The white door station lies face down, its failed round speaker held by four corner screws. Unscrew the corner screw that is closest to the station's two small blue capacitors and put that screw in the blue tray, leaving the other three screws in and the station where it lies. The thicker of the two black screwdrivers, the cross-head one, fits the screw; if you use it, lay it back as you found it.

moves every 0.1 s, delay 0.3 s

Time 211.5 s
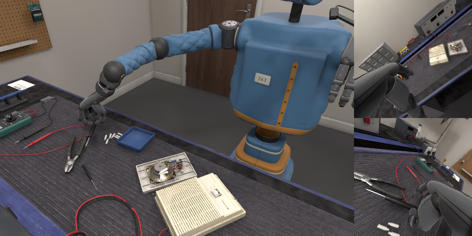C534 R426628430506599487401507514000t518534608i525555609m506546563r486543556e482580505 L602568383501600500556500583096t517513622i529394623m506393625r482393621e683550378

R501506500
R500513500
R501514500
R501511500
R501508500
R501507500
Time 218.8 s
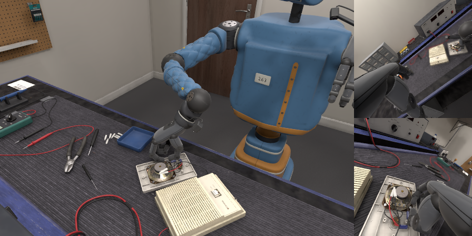C534 R493634391505598483400506506001t518534608i525559609m506544575r487541567e498587474 L602568382500600500556500583096t517513622i529394623m506393625r482393621e683550378

Rt500499500
hold
Rt500505500i499495500
R500499500t500505500
hold
Rt500501500i499495500
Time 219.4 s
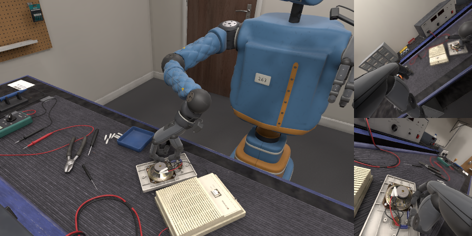C534 R493635391505598483400506506001t517534607i525559609m506544575r487541567e498587474 L602568382500600500556500583096t517513622i529394623m506393625r482393621e683550378

R500499501t501500499i500499499r500500499
Rt501502498i500498498m500500497r500500497
Rt501503498
R500498501t501504499i500497499m500500497r500500497
R500496501m500500497r500500497
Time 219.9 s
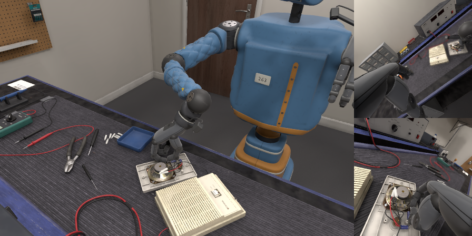C534 R493635390505598483400506506000t517537607i524553609m506544575r487541566e498587474 L602568382500600500556500583096t517513622i529394623m506393625r482393621e683550378

R501494501m500500497r500500497
R501494502m500500497r500500497
R501492501m500500497
R500491501t501502499i500498499r500501499
R500490501m500500499
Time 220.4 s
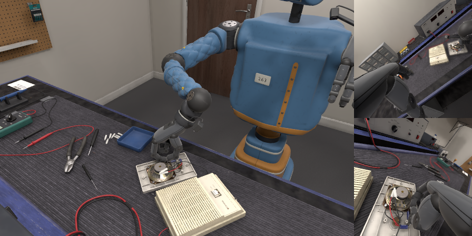C534 R493633390505598483400506506000t517538607i524553609m506544569r487541561e498587474 L602568382501600500556500583096t517513622i529394623m506393625r482393621e683551378

R500489501m500500501
R500491501r500500501
R500495502
hold
Rt500501500m500500501
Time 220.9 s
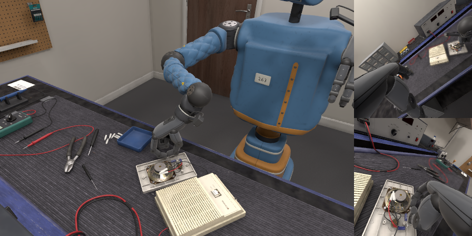C534 R493629390505598483400506506000t517538607i524553609m506544568r487542560e498585474 L602568382500600500556500583096t517513622i529394623m506393625r482393621e683550378

Rt500501500
Rt500502499i500498499m500500499r500500499
hold
R501495501t501503499i500497499m500500497r500501498
R500487501501499500500m500500497r500501498
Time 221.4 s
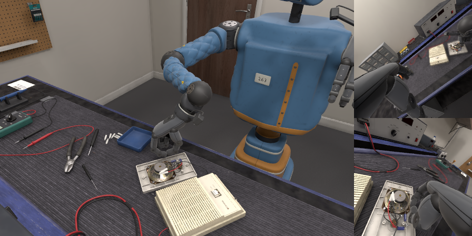C534 R493628390505598483400506506000t517539607i524552608m506544569r487541561e498584474 L602568382500600500556500583096t517513622i529394623m506393625r482393621e683550378

R498481500502497502500t500501500i500499500m500501498
R493482499506493505500m500500501r500499500
R490487499510490508500m500500502r500499501
R489490498511489509500m500500503r500499502
R489493498510489509500m500500502
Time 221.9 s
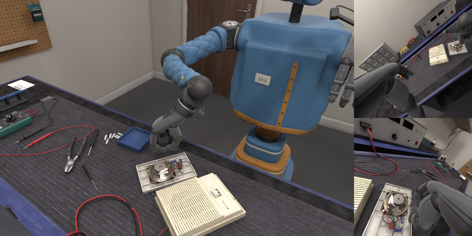C534 R492623390503599486400504503000t517540607i524551608m506544565r487542558e498582473 L602568383500600500556500583096t517513622i529394623m506393625r482393621e683550378

R488495499510489509500
R489496499510489509500r500500501
R489496499510489508500
R489497499511489508500e505492495
R489497499511488509500
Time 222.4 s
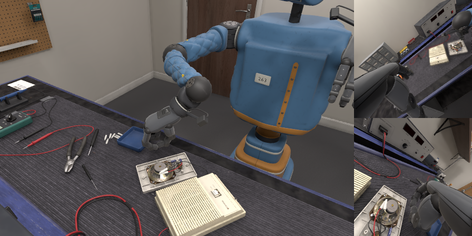C534 R485620389488599506402489481000t517540607i524551609m506544568r487541560e500577470 L602568382501600500556500583096t517513622i529394623m506393625r482393621e683550378

R489496499510488509500
R489497499510489509500
R489497499510489509500
R489497499510489509500
R489497500510489509500
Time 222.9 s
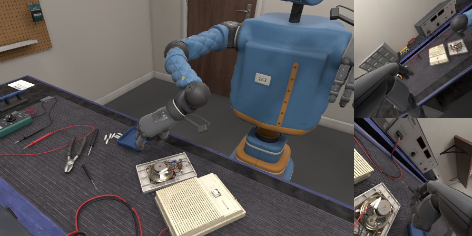C534 R478618389469593521412480458000t517540607i524551609m506544568r487541561e502573468 L602568382500600500556500583096t517513622i529394623m506393625r482393621e683550378

R489498500511489509500
R489498500511488508500
R489498500510488508500
R489498500510489509500
R489499500510489509500
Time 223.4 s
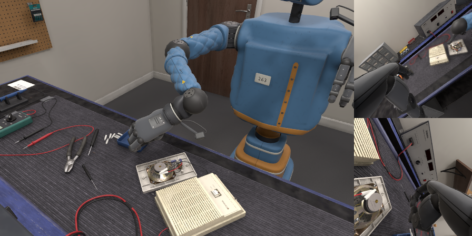C534 R471617388449580531427478436000t517540607i524551609m506544568r487541561e502572467 L602568382500600500556500583096t517513622i529394623m506393625r482393621e683550378

R489501500510489508500e499497501
R489503501510489508500
R491507501509490507500
R495511501505494504500
R498512502
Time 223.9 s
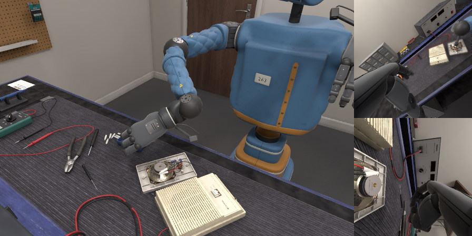C534 R464617387430564532446482418000t517540607i524551609m506544568r487541561e501571468 L602568382500600500556500583096t517513622i529394623m506393625r482393621e683551378

R500507502
hold
hold
hold
hold
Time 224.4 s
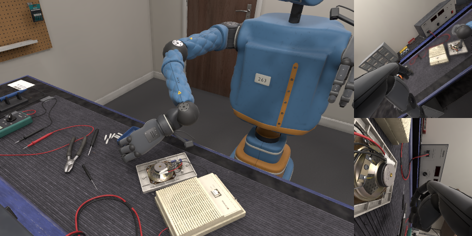C534 R462622387425558531453486413000t517540607i524551609m506544568r487541561e500573469 L602568382500600500556500583096t517513622i529394623m506393625r482393621e683551378

R499486502499501500500m500500501
R497474504498503499500t500496501i500505500m500500503r500500502
R493475509494506496500t500489501i501512501m500500505r500499505
R489484514490509493500t500487502i501514501m500500505r500499505
R486491516488511492500t500490501m500500504
R486494517488512492500t500495500e493498509
R486496517488512492500t500498499e493498510
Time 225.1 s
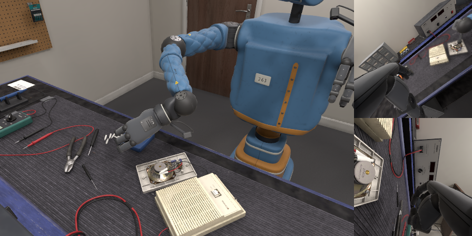C534 R460614390429563532447482417002t517533608i525559609m506544572r487540564e499569471 L602568382500600500556500583096t517513622i529394623m506393625r482393621e683551378

R486495516488512493500i500501499
R487497517488511492500
R486497517488511492500
R486497517488512492500
R487497517488512492500
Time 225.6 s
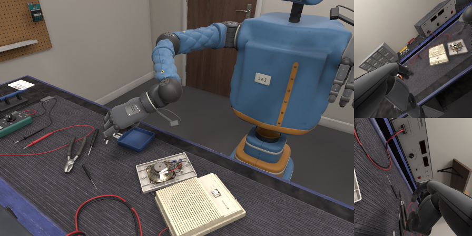C534 R452612398447580529427474437013t517526608i526566609m506544575r487540566e494568478 L602568383500600500556500583096t517513622i529394623m506393625r482393621e683550378

R487496517489511493500
R486497517489511493500
R486497517488512492500
R486497518488512492500
R486497518488511492500e493499514
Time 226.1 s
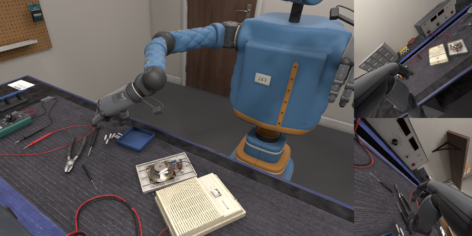C534 R445611406465592519412474460013t517526608i526567609m506544575r487540566e489569486 L602568383500600500556500583096t517513622i529394623m506393625r482393621e683550378

R487497517488511492500
R487496517488511492500
R487497517488511492500
R487498518489511493500
R487498518489512493500
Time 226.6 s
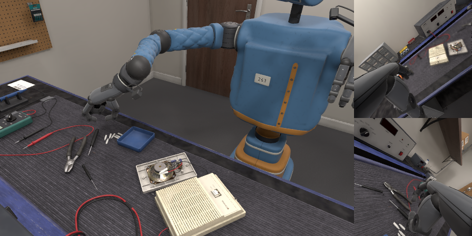C534 R438611415482598502403482486013t517526608i526567609m506544575r487540566e484570495 L602568383501600500556500583096t517513622i529394623m506393625r482393621e683551378

R487498517488512492500
R487498517488511492500
R487499518488511492500
R488501517489511493500
R491508514491509494500
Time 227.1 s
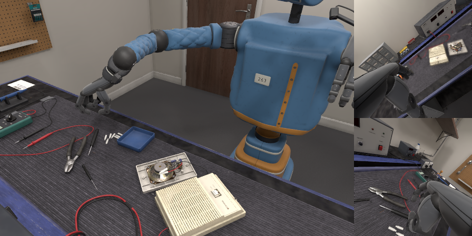C534 R431611423495598482401497510013t517526608i526567609m506544575r487540566e482572505 L602568383501600500556500583096t517513622i529394623m506393625r482393621e683551378

R494513510493506496500
R497510506496503498500
hold
R502498500
hold
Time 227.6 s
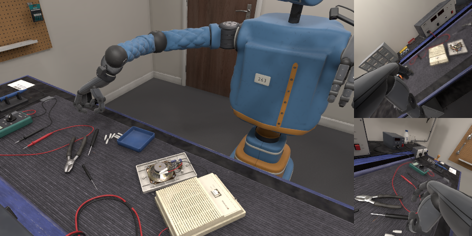C534 R425615430501594466404511525013t517526608i526567609m506544575r487540566e480575513 L602568383501600500556500583096t517513622i529394623m506393625r482393621e683551378

hold
hold
hold
R502498500
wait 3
R501516501e501503498
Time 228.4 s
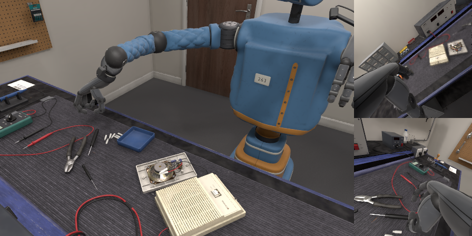C534 R425615430501594466404511526013t517526608i526567609m506544575r487540566e480575513 L602568383501600500556500583096t517513622i529394623m506393625r482393621e683551378

R500532502500499500500
R499536503500498500500
R500530502500498500500
R501523501
R501517501500499500500
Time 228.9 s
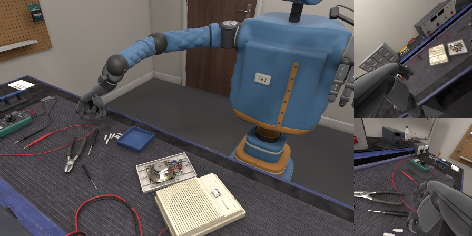C534 R425624430502594466404511524013t517526608i526567609m506544575r487540566e480577513 L602568383501600500556500583096t517513622i529394623m506393625r482393621e683550378

R501512501
R501509501
R501504501
hold
hold
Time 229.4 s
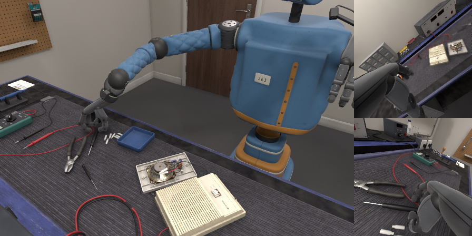C534 R425636430503594466403511522013t517526608i526567609m506544575r487540566e481582514 L602568383501600500556500583096t517513622i529394623m506393625r482393621e683550378

R501499501
R501501501
R501502500
R501502500
R502502500i500500501
R502502500
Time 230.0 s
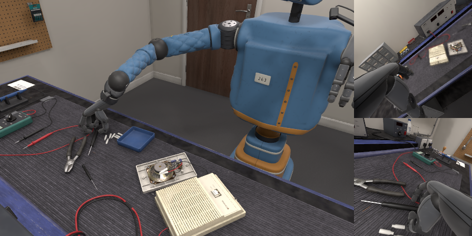C534 R425637430503594466403511523013t517526608i526567608m506544575r487540566e481583513 L602568383501600500556500583096t517513622i529394623m506393625r482393621e683550378

hold
Ri500501502
hold
hold
hold
Ri500502502
R502503500
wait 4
Ri500503502
hold
Ri500503503
R502502500
hold
R502503500i500503502
hold
Ri500504502
R502502500
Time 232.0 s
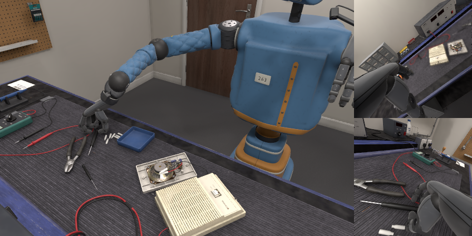C534 R425637430502594466403510523013t517526608i526566609m506544575r487540566e481583513 L602568383501600500556500583096t517513622i529394623m506393625r482393621e683550378

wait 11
Rt500501500i500500501
Rt501505498i500495498m500500499r500500499
Rt500502500i500498500m500499500r500500501
Rt501503499i500497499m500500499r500501500
Rt501508498i499491497m500500497r500500498
Rt502515494i499485493m500500497r500500497
Rt499498501i500500501m500500501r500500501
Rt500501500i500498500m500499500r500500499
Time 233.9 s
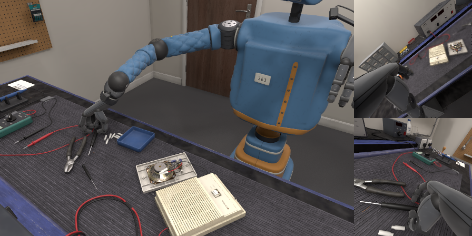C534 R424638430502594466403511523009t518529607i526565608m506544574r487541566e481583513 L602568383501600500556500583096t517513622i529394623m506393625r482393621e683550378

Rt500501500i500497499m500500497r500500497
Rt499496502i500502503m500500501r500500501
Rt499495502i500503503
R503502500i500504503
hold
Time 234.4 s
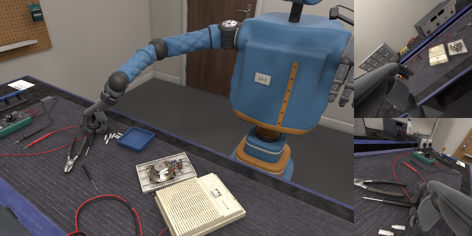C534 R425638430502594466403511523000t518535605i525561607m506543571r487540563e481583513 L602568383501600500556500583096t517513622i529394623m506393625r482393621e683550378

hold
Rt500504500i500502502
Rt500506500i500501501
hold
R502502500
Rt500502500
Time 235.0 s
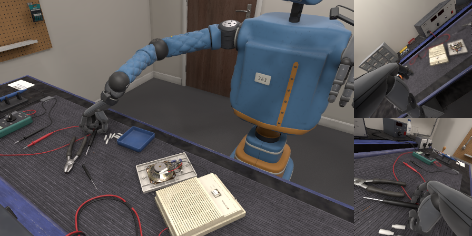C534 R425638430502594466403511523006t517530607i525562608m506544574r487541566e481584513 L602568383500600500556500583096t517513622i529394623m506393625r482393621e683550378

Rt500502500
R502501501t500503500
Rt500500499i500499501
Rt501502498i500497500m500500499r500500499
Rm500500498r500500498
Rm500500497r500500497
hold
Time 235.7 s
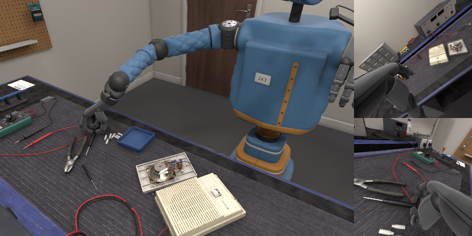C534 R425638430502594466403511523000t517537608i525562608m506544574r487541566e481583513 L602568383501600500556500583096t517513622i529394623m506393625r482393621e683550378

hold
R502499500500500500500m500500499
hold
R503498500t500502499i500497499
R503497500t501503499m500500499r500500499
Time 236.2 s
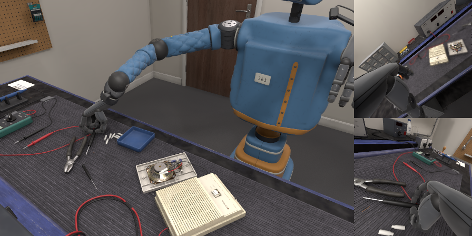C534 R425638430502594466403511523000t518537607i525561608m506544571r487541563e481583513 L602568383501600500556500583096t517513622i529394623m506393625r482393621e683550378

R502494500i500496499
R501491501t501504498i500495498m500500498r500501498
R501489501t501505498i500495498r500501498
R501489501m500500497r500500497
R501489501m500500497r500500497
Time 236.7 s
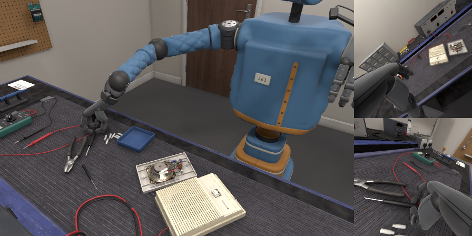C534 R425636430502594466403511523000t517537607i525560608m506544570r487541562e481583514 L602568383501600500556500583096t517513622i529394623m506393625r482393621e683550378

R501489501m500500497
Rm500500497r500501498
R501497500
hold
Rm500501499r500501499
